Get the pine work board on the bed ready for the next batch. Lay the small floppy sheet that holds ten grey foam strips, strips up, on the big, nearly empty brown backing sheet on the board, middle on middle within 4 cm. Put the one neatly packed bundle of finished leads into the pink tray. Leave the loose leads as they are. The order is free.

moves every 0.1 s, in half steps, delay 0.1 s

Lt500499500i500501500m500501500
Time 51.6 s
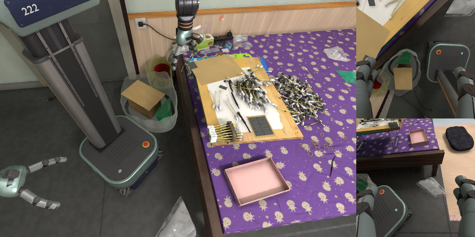C554 R407652296579559518517507402126t500425646i512574647m488574647e315558311 L510631429500600500440500420126t500575645i512426647m488426647e493544501

L511494491497496497500t500491500i500509500m500509500
L531488477494492492500t500488500i500512500m500512500
R500498500 L553482462491486486500t500489500i500511500m500511500
L571478449488482480500t500492500i500511500m500511500
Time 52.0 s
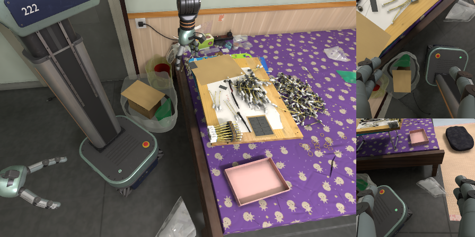C554 R407652296579559518517507402126t500425646i512574647m488574647e315558311 L516629425505600497444500417109t500564646i512438647m488438647e489552500

L581474441485478478500t500493500i500511500m500511500
L581474439487478476500t500494500i500511500m500511500
L583472439488478475500t500494500i500504500m500504500
L581474439490480476500t500494500i500504500m500504500
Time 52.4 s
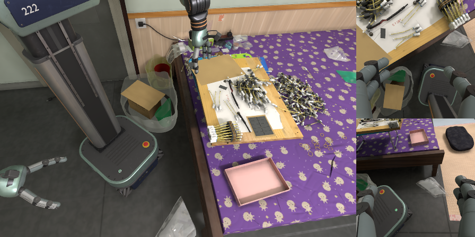C554 R407652296579559518517507402126t500425646i512574647m488574647e315558311 L534623412522597489457500410089t500556646i512449647m488449647e482576487

L582474440491480475500t500499500i500501500m500501500
L582474440491478475500t500496501i500508500m500508500
L582472440492478473500t500499500i500502500m500502500
L581474439492478473500t500497500i500502500m500502500
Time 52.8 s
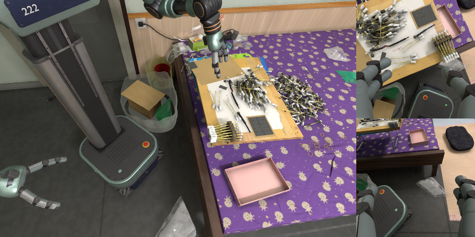C554 R407652296579559518517507402126t500425646i512574647m488574647e315558311 L551618399539591488471500404081t500552647i512454647m488454647e481592464

L581474439494478472500t500486499i500509500m500509500
L582474440495478473500t500498499i500498500m500498500
L582474440496478472500
L583474439496478472500
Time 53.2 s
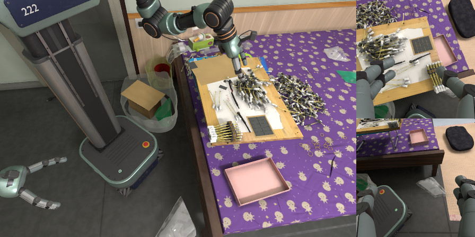C554 R407652296579559518517507402126t500425646i512574647m488574647e315558311 L566613388555583491485500401072t500545646i512456647m488456647e481597445

L579474443498478473500
L576474446498480473500
L567478453499482477500
L551484463501486482500
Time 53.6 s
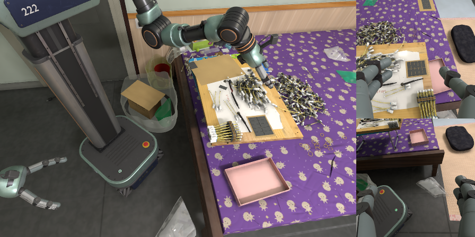C554 R407652295579559518517507402126t500425646i512574647m488574647e315558311 L585607374570571501501500400080t500549645i512452647m488452647e484594419

L533490479500492486500
L513496493
L503498503
L499498504500500500500
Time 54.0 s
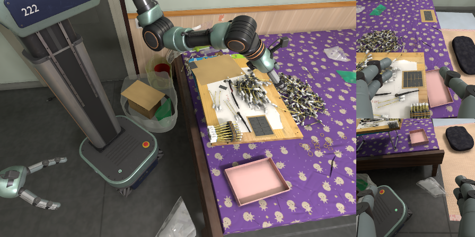C554 R407652296579559518517507402126t500425646i512574647m488574647e315558311 L589606371574567503505500400080t500549645i512452647m488452647e485593415

hold
hold
R499502501 L500502503
R499510501e500512500 L500510503e500510500
R500520503e499522499 L500520503e501522499
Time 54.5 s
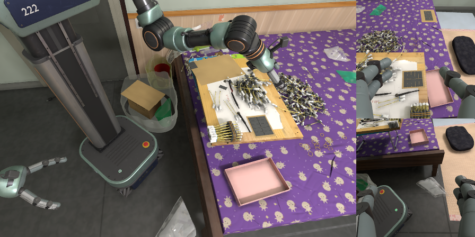C554 R407652296579559518517507402126t500425646i512574647m488574647e315559311 L589607371574567504505500400080t500549645i512452647m488452647e485593415

R500530503e500532497 L500532503e501536499
R499540501e500542500 L499540501e500540500
R499550501e503554508 L499550501e499544501
R500552500e503558511 L499550501e497544500
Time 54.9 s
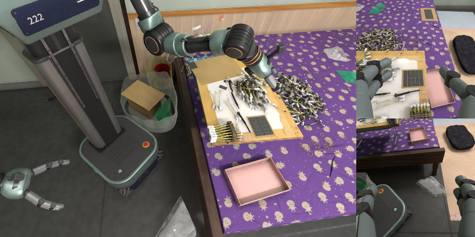C554 R407660296579559518517507402126t500425646i512574647m488574647e315567312 L589614371574567504505500400080t500549645i512452647m488452647e485601415

R501546501e502550504 L500546503e500544500
R500544503e501546501 L500544503e500544500
R500544503e500546500 L500544503e500544500
R499540501e500540497 L499540501e500542500
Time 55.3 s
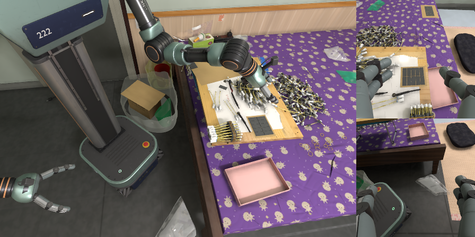C554 R407670296579559518517507402126t500425646i512574647m488574647e315578313 L589625371574567504505500400080t500549645i512452647m488452647e485611415

R499540501e500540497 L499540501e500542500
R499542501e500544500 L499542501e500542500
R500540503e500542500 L500540503e500542500
R500540503e500542500 L500542503e500544500
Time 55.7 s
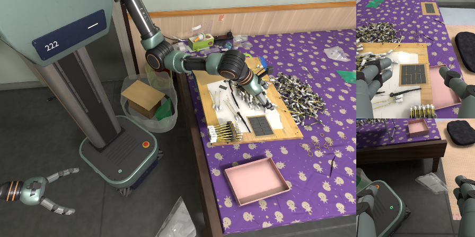C554 R407679296579559518517507402126t500425646i512574647m488574647e315587313 L589634371574567504505500400080t500549645i512452647m488452647e485620415

R499542501e500544500 L500542503e500544500
R499540501e500540497 L499540501e501542499
R499540501e500542500 L499540501e500542500
R499540501e500542500 L499540501e500542500
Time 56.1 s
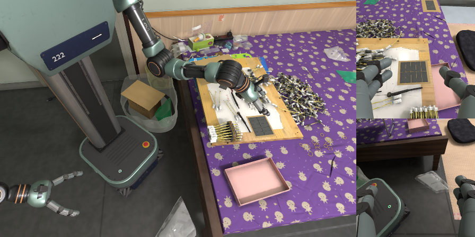C554 R407688296579559518517507402126t500425646i512574647m488574647e315595313 L589642371574567504505500400080t500549645i512452647m488452647e485629415

R501538501e500542500 L500540503e500542500
R501538501e500540497 L500538503e501542499
R499540501e500542497 L500540503e501542499
R499540501e499542499 L499540501e501542499
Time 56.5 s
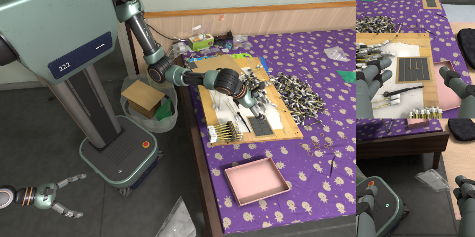C554 R407697296579559518517507402126t500425646i512574647m488574647e315604313 L589651372574567504505500400080t500549645i512452647m488452647e485637415

R499536501e498536493 L499536501e501542499
R499526501e497524486 L499526501e503538497
R499514501e497514489 L501514501e503524497
hold
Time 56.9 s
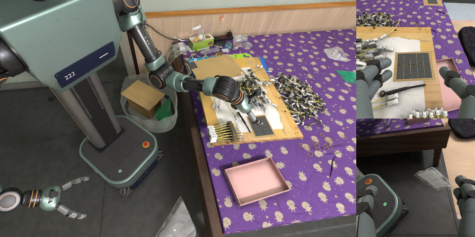C554 R407704296579559518517507402126t500425646i512574647m488574647e315610311 L589658371574567504505500400080t500549645i512452647m488452647e486645415

L500500503
hold
hold
hold
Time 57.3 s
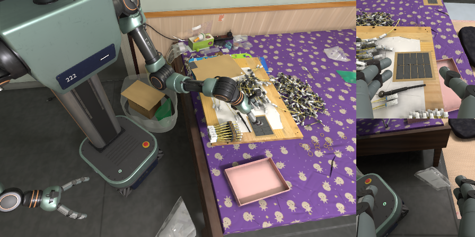C554 R407704296579559518517507402126t500425646i512574647m488574647e315610311 L589658372574567504505500400080t500549645i512452647m488452647e486645415

L506506503500500508500
L514514502500500517500
L524520504503500525500
L530526504504502531500
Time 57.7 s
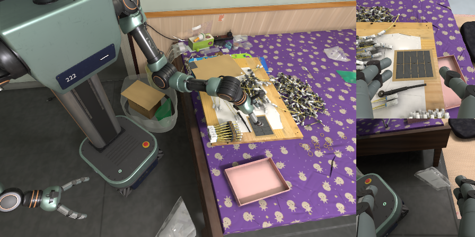C554 R407704296579559518517507402126t500425646i512574647m488574647e315610311 L592661372567574504505502400080t500549645i512452647m488452647e491642414

L531526505501502534500
L531528505499502535500
L530528504501502534500
L531532505501502534500
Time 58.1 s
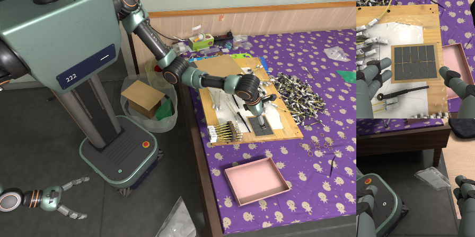C554 R407704296579559518517507402126t500425646i512574647m488574647e315610311 L597667372549587504503503400080t500549645i512452647m488452647e501634413

L527536504498502531500
L523536505498502526500
L516536504498502520500
L509530503498500514500
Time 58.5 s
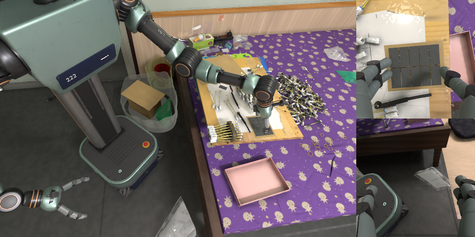C554 R407704296579559518517507402126t500425646i512574647m488574647e315610311 L603676373529596503501503400080t500549645i512452647m488452647e515617408

L503518503499500507500
hold
hold
hold
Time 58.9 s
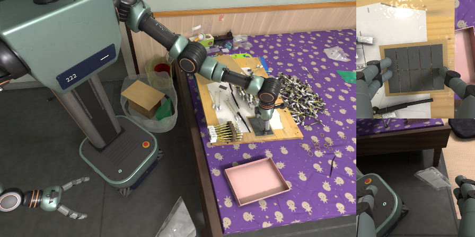C554 R407704296579559518517507402126t500425646i512574647m488574647e315610311 L603678373526597503501503400080t500549645i512452647m488452647e517613407

hold
hold
hold
L497496503
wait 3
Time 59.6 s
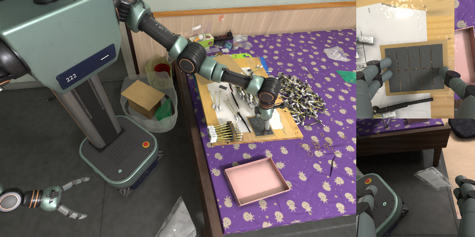C554 R407704296579559518517507402126t500425646i512574647m488574647e315610311 L603678373526597503501503400080t500549645i512452647m488452647e517613407

L499500501
L499504501
L499506501
L499508501
L499506501
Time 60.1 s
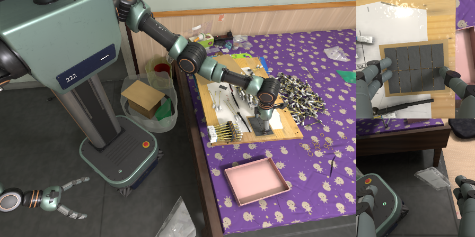C554 R407704296579559518517507402126t500425646i512574647m488574647e315610311 L603679373526597503501503400080t500549645i512452647m488452647e517613407

L499508501
L499510501
Lm500501500
R501498501
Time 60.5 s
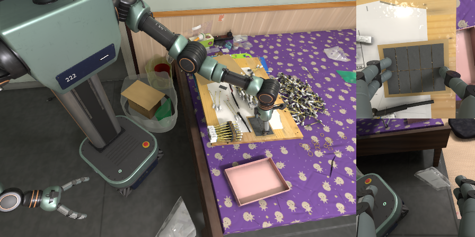C554 R407704296579559518517507402126t500425646i512574647m488574647e315610311 L603680373526596503501503400081t500549645i512452647m488451646e517612406

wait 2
Lm500502501
hold
Lm500503501
hold
L499510504500500500500
L499510504501500501500
Lm500503501
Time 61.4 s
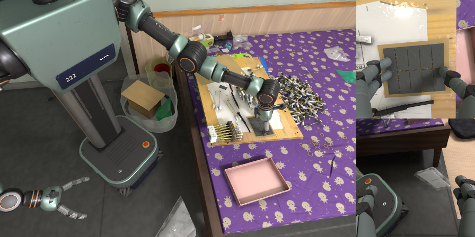C554 R407704296579559518517507402126t500425646i512574647m488574647e315610311 L603680373526596504501504400081t500549645i512452647m488451646e518611406

Lt500500501
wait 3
Lm500503500
hold
hold
Lt500492500i500508500m500509500
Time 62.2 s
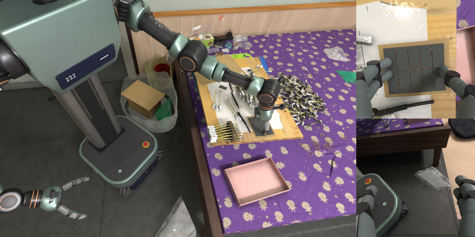C554 R407704296579559518517507402126t500425646i512574647m488574647e315610311 L603680373526597504501503400080t500549646i512452647m488452647e518611406

L497510503503502500500t500489500i500511500m500512500
Lt500489500i500511500m500512500
Lt500490500i500512500m500512500
L496510507501502501500t500491500i500512500m500512500
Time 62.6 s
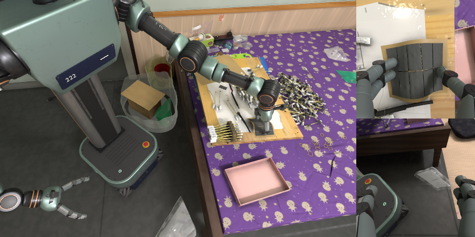C554 R407704296579559518517507402126t500425646i512574647m488574647e315610311 L603679372526596504500504400065t500544646i512464647m488459647e518611405

Lt500489500i500512500m500512500
L496512504503504503500t500488500i500511500m500512500
L497512503t500488500i500506500m500512500
L496512504503504500500t500487500i500505500m500513500
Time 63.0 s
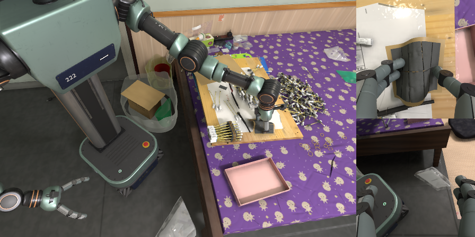C554 R407704296579559518517507402126t500425646i512574647m488574647e315610311 L603679372526597504497504400046t500535646i512476647m488469647e518609405

L496512507503504500500t500487499m500507499
Lt500489497i500511497m500509498
L497510506503504503500t500479493i500520494m500518495
L496510504503506503500t500473488i500525490m500523492
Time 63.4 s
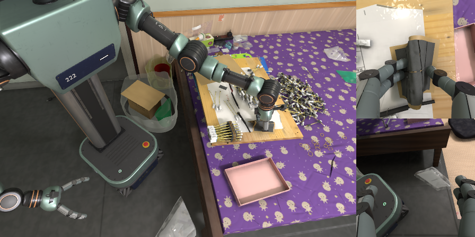C554 R407704296579559518517507402126t500425646i512574647m488574647e315610311 L603680373526597504495506400022t500521644i512485645m488479645e518610405

L497508503501506501500t500479491i500519493m500518495
L497504503501506499500t500512506i500484505m500491505
L499498501500500500500t500516508i500479506m500487506
Lt500517507i500478505m500486506
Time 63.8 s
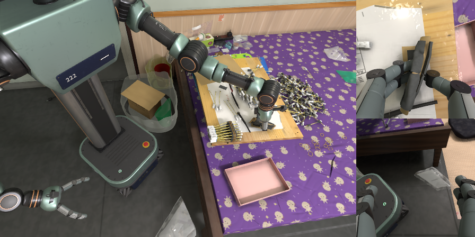C554 R407704296579559518517507402126t500425646i512574647m488574647e315610311 L603680373526596504492507401016t500518644i512484646m488485645e518610405

Lt500509503i500493501m500487504
Lt500505501i500501499m500491502
Li500504499
Lt500503500m500495501
